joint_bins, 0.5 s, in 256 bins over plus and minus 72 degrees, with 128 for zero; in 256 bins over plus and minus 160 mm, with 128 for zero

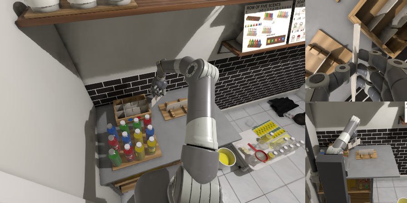R joints 26 66 33 68 -49 59 -49, 766 -76 209, 9 8 -99, 74 67 12, 0, tips 0 -11 175, 30 9 178, 0 9 177, -30 9 178. Torso joints 962. Base. Camera 15 139 1028, 63 -15 -76, -23 -97 0

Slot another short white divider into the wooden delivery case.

119 128 135 126 122 136 103 0 128 128 128 128 128 128 128 128 128 128 128 128 128 128 128 128
